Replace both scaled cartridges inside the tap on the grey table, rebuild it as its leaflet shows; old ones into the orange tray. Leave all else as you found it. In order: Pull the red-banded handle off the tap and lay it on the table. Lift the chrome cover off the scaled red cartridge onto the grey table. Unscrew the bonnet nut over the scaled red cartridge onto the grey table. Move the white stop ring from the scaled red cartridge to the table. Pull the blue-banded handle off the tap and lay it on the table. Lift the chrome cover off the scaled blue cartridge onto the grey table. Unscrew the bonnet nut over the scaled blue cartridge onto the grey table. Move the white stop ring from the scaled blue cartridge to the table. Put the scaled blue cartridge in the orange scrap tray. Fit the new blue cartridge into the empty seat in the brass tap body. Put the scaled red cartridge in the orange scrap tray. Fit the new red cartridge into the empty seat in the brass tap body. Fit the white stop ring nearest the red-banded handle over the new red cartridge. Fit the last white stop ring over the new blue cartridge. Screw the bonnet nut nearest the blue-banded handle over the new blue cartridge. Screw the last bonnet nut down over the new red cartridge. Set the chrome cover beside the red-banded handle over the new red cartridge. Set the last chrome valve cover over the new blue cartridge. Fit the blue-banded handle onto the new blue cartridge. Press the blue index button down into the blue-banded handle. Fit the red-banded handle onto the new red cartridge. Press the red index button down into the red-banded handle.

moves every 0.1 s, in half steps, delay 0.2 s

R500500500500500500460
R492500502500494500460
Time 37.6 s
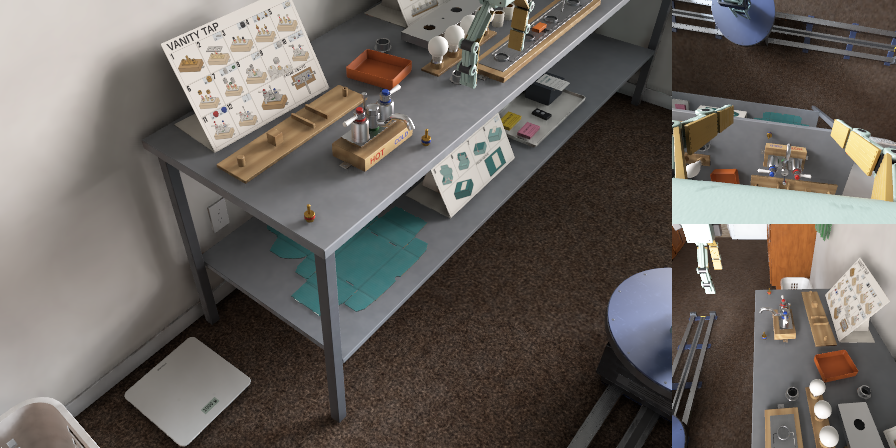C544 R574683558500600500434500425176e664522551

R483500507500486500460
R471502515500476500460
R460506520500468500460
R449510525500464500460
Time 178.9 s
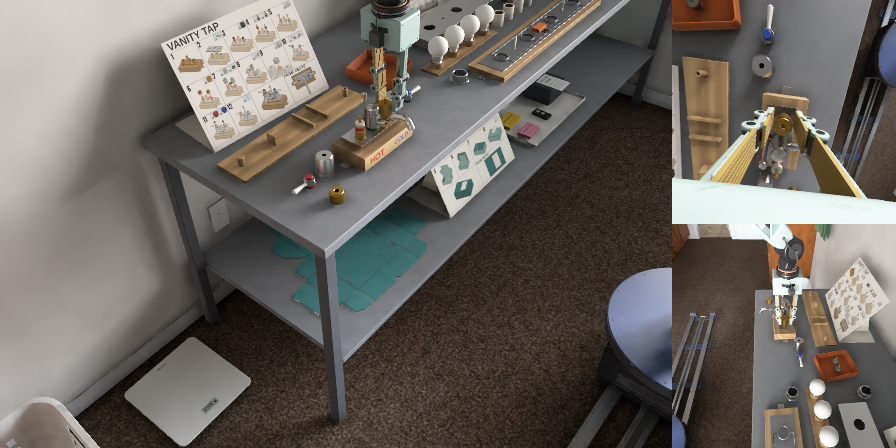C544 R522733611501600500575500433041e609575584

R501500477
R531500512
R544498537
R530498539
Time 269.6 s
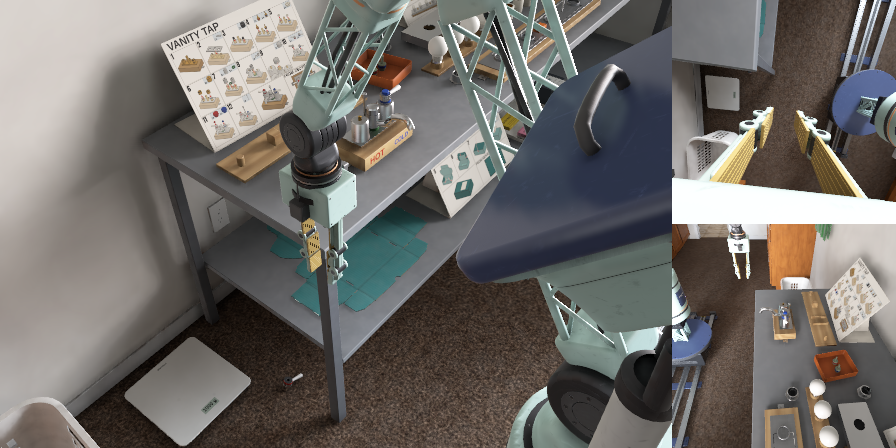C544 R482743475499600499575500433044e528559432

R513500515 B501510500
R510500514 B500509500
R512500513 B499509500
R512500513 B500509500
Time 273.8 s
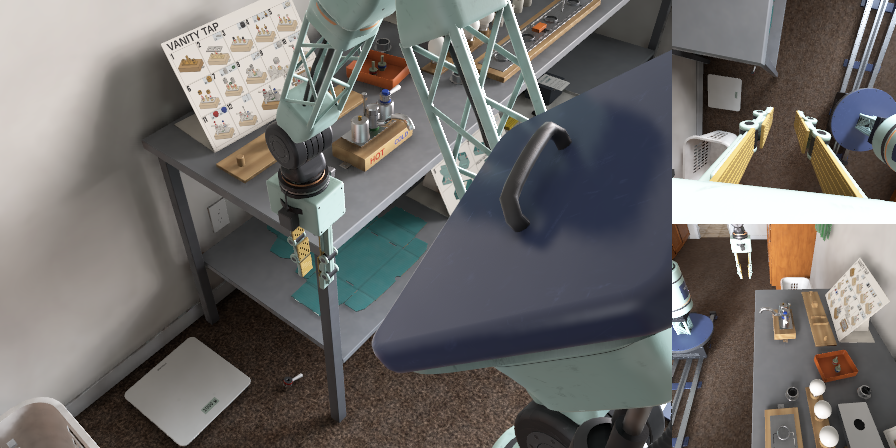C544 R476747475502600504579501438044e516562424

R460546507517480495500
R465546508517480495500
R471544508515482495500
R473542506515482495500
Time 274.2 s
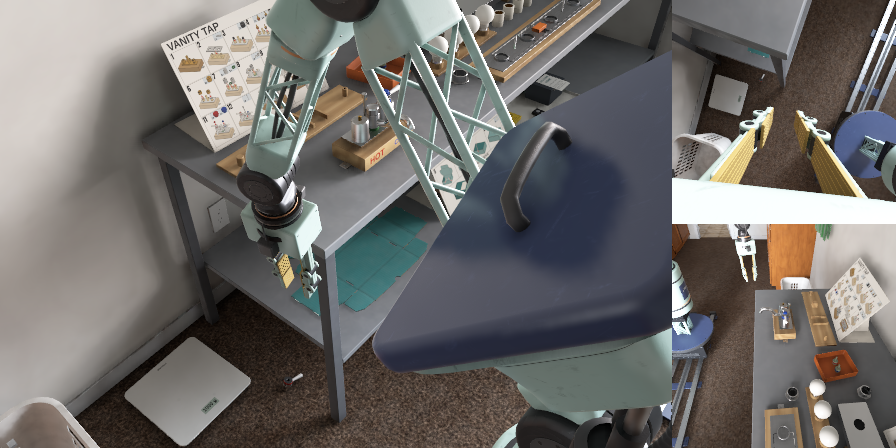C544 R467756476505598517587504451044e503568424

R476540509516484497500
R476540509516484497500
R478540511513484496500
R476544511515482495500
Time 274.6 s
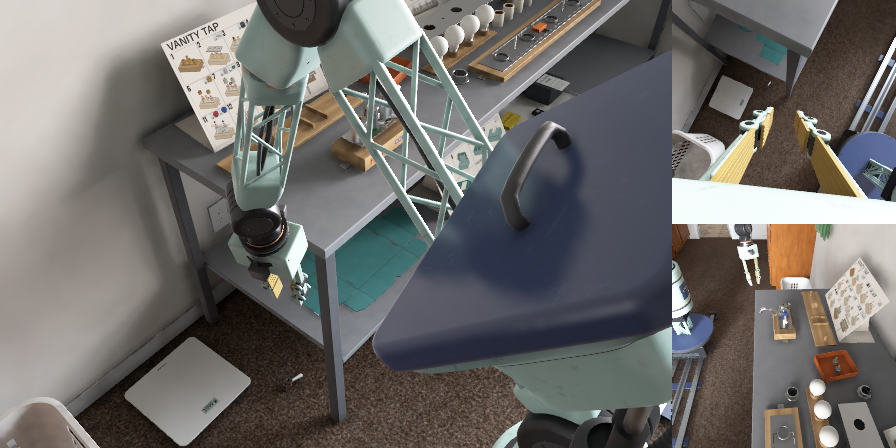C544 R461765477506596528593505463044e491575425

R476546511515482495500
R476548511517482495500
R477552513517480495500
R477556515519478494500
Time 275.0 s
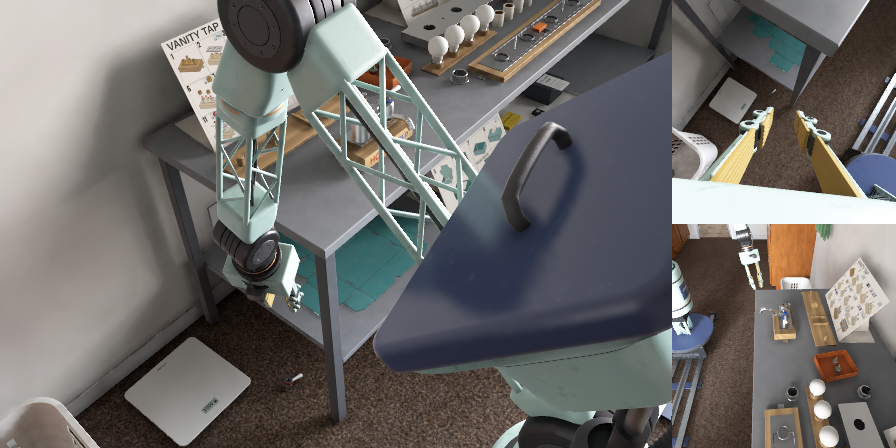C544 R456774479505592538597504475044e480584426

R477558515519478494500
R475562516519480494500
R475574520515482495500
R473588522512486497500
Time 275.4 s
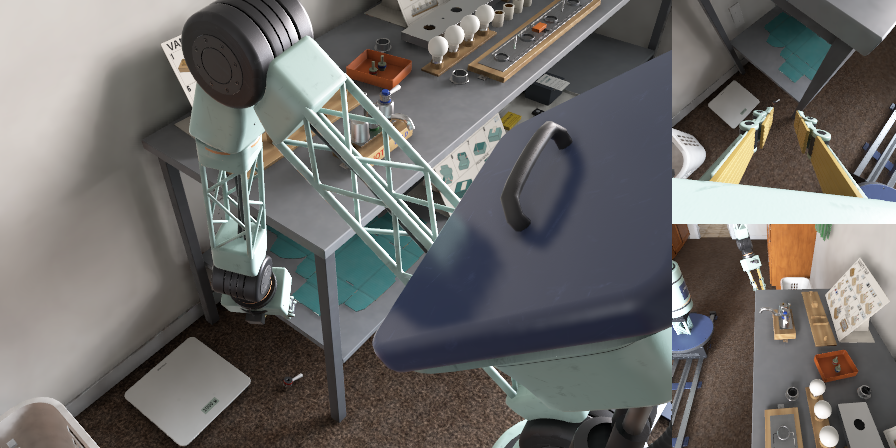C544 R451786482503587549599502490044e467597428

R475594522
R476596524
R479596527
R483596526
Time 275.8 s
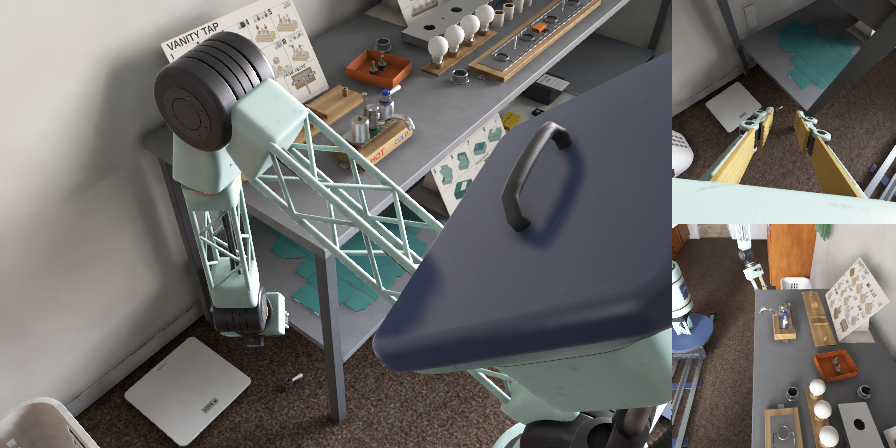C544 R445803486501583556600499499044e454616433

R484596523
R485596525
R487596527
R489596526
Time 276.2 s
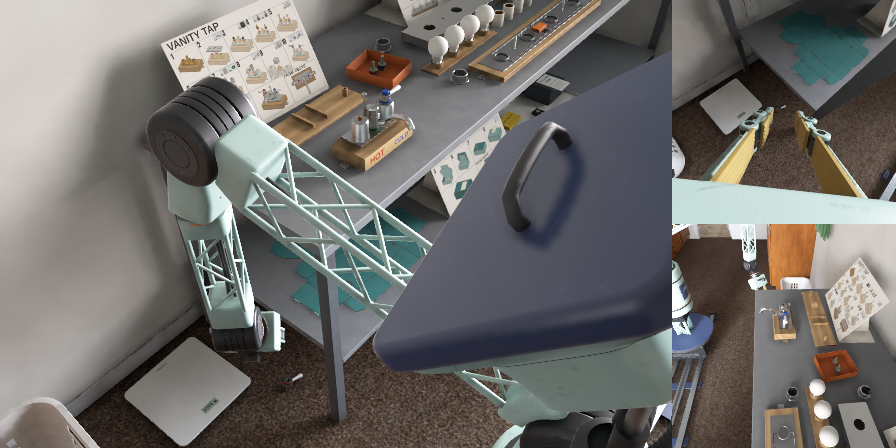C544 R441824491501583556600499499044e446636440

R491596526
R491596526
R493598527
R495598526
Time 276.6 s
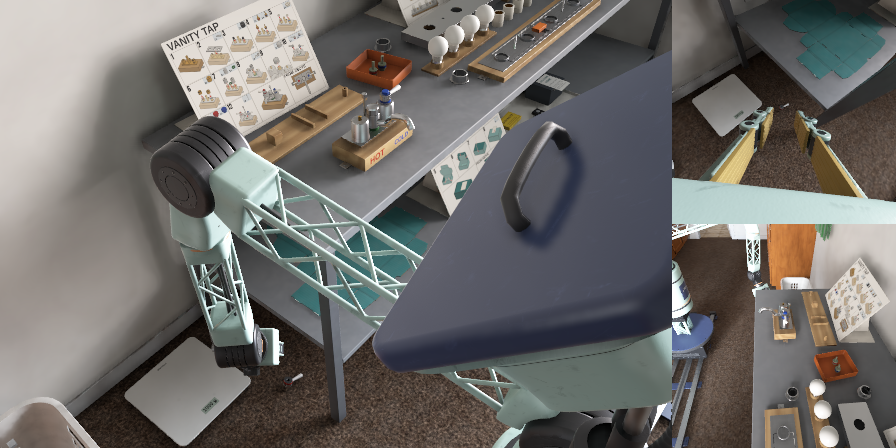C544 R438844496502583556600499499044e441656446

R498596528
R498596528
R500598527
R502598527
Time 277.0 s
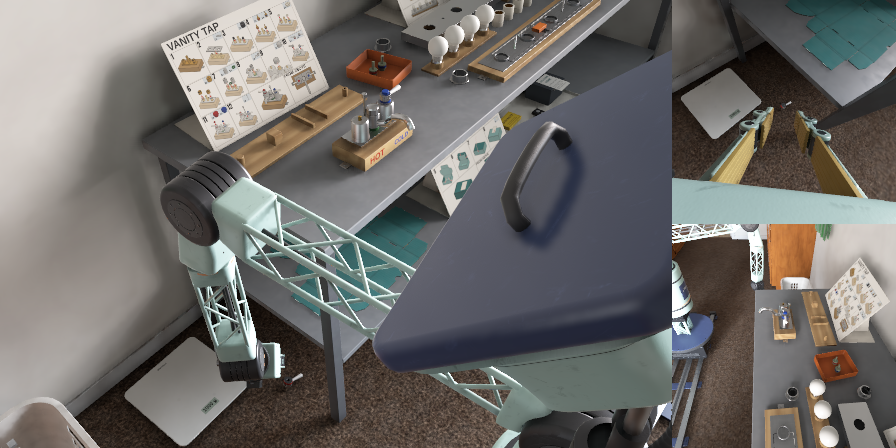C544 R436865502502583556600499499044e440677451

R502596527
R504596526
R505596526
R505594526
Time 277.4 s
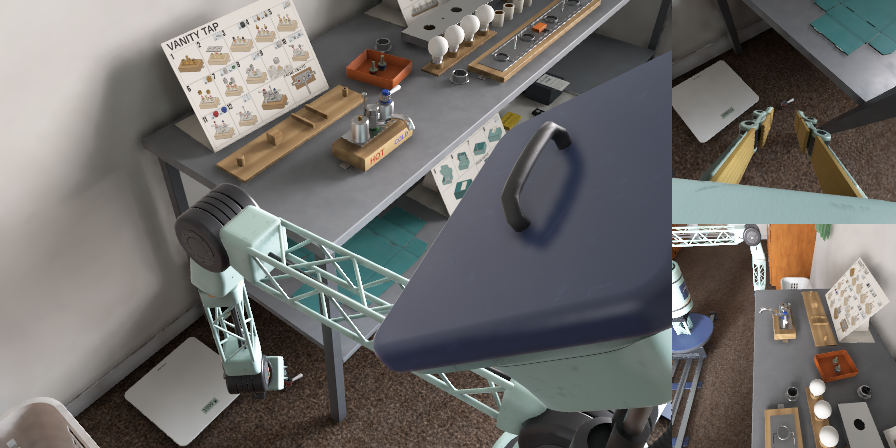C544 R436885507502583556600499499044e440698455

R507580523
R506564519
R506546513
R505532509
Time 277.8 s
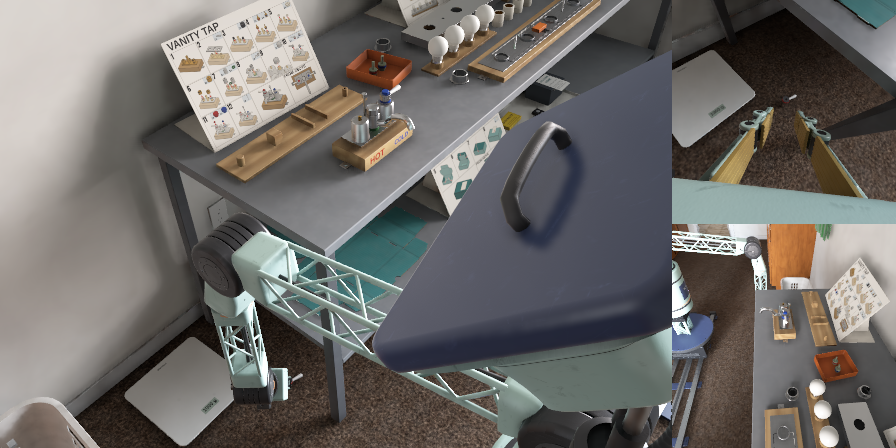C544 R437905512502583556600499499044e443717458

R502514506
hold
hold
hold
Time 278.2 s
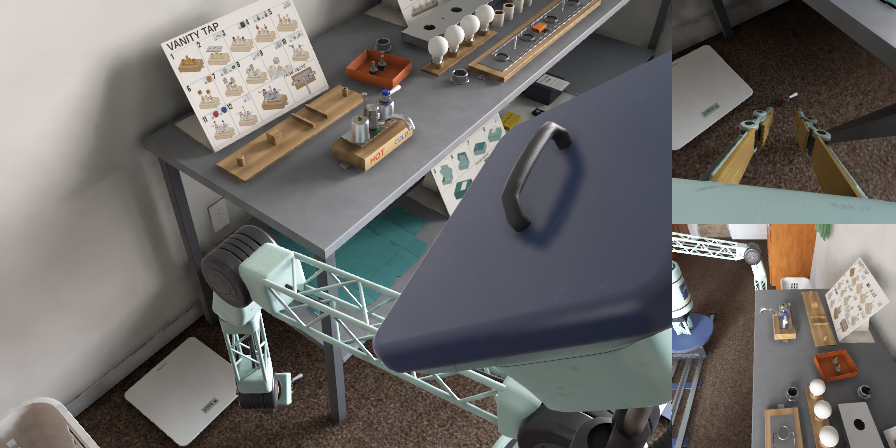C544 R437912514501583556600499499044e446724459

hold
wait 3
R499502502500502500503
R493512512499506502500
R488524524499514504500
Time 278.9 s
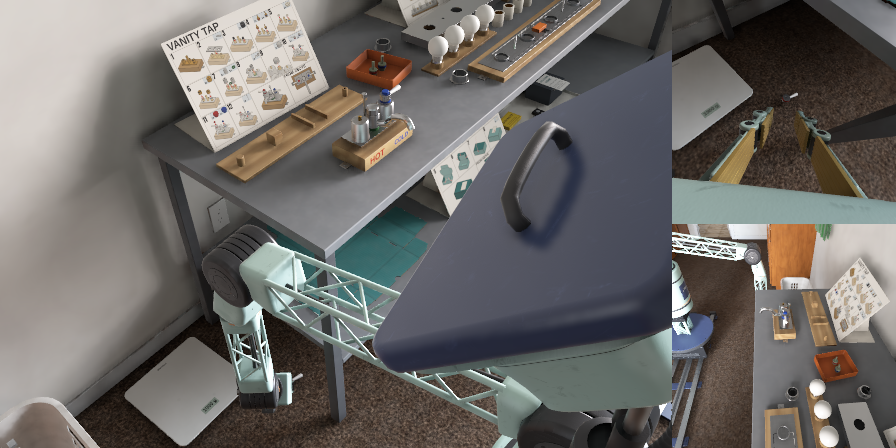C544 R437912514500583556600500500044e446724459

R487536535497522505500
R487542541495526506500
R492546544494528508500
R495548545497530509500
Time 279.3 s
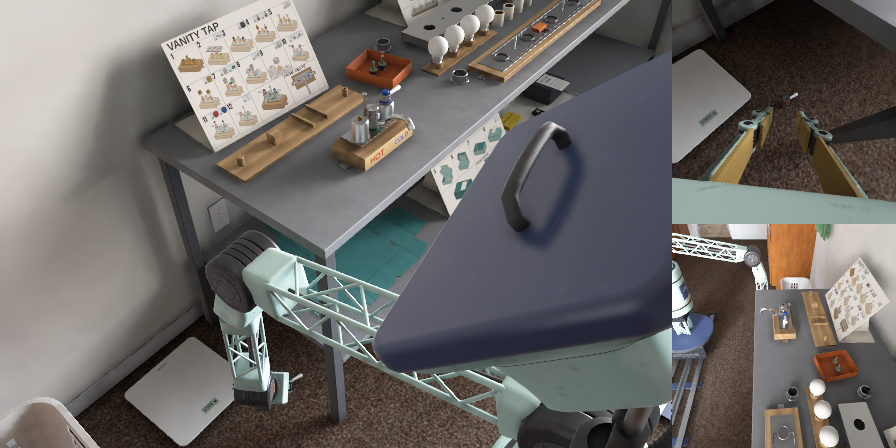C544 R435916518504583555599502490047e447730459

R498548544497530509500
R500548544497528509500
R504546543497528509500
R505544538498528509500
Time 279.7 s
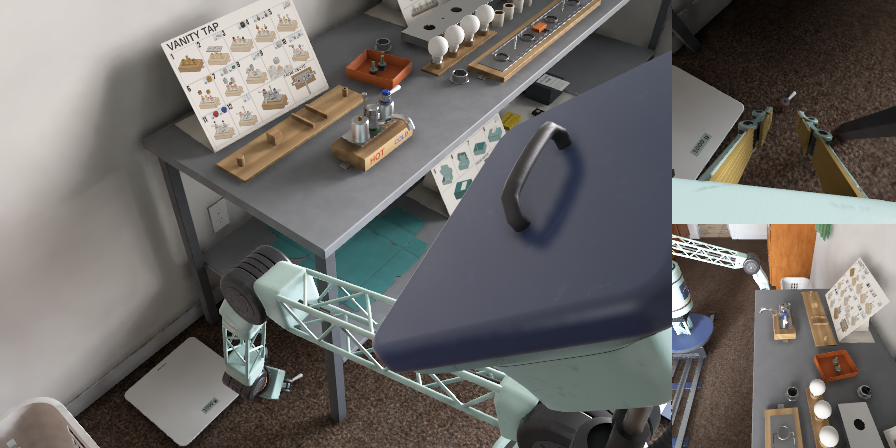C544 R434927527512586550595505468047e452742461

R503532530498522507500
R502522520500516506500
R501510512
R501506504501502502500
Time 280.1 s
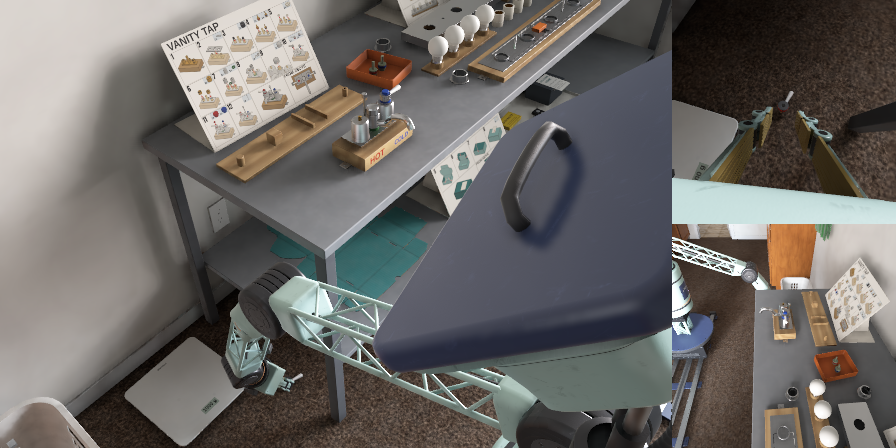C544 R435936535518588544585508448047e459756463

hold
R500500500
hold
hold
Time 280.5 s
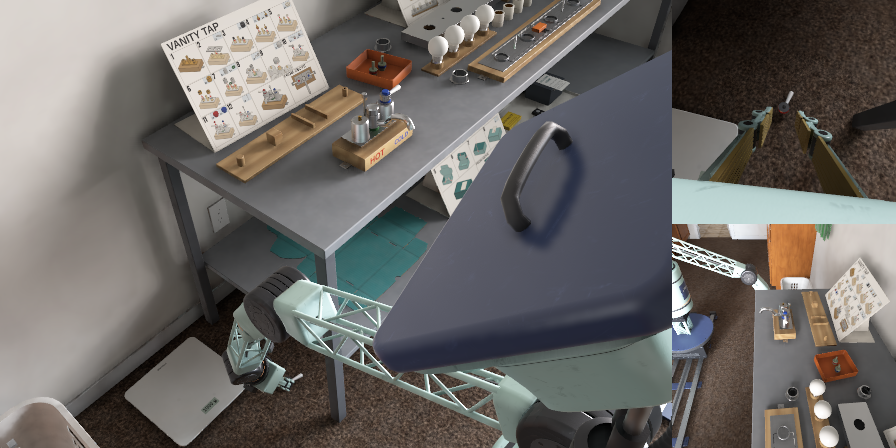C544 R435937536518588543584509446047e460757463

hold
hold
hold
R502514508
R505528517
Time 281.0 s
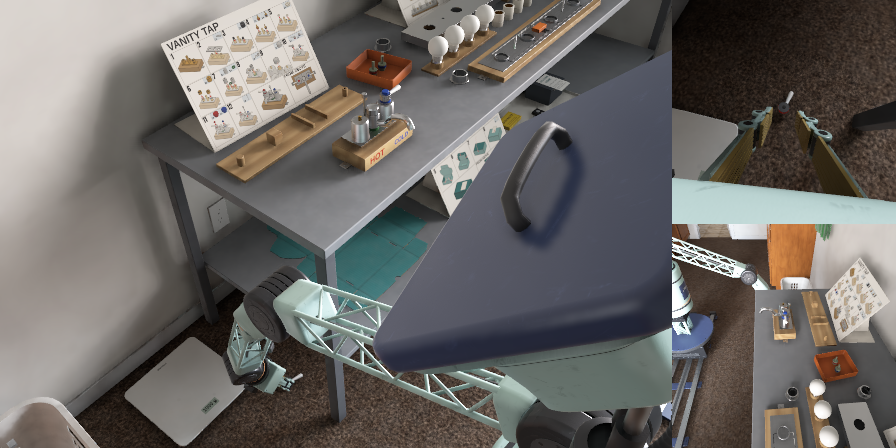C544 R435937536518588543584510446047e460757463

R508540521
R509540522
R506538519
R505532515
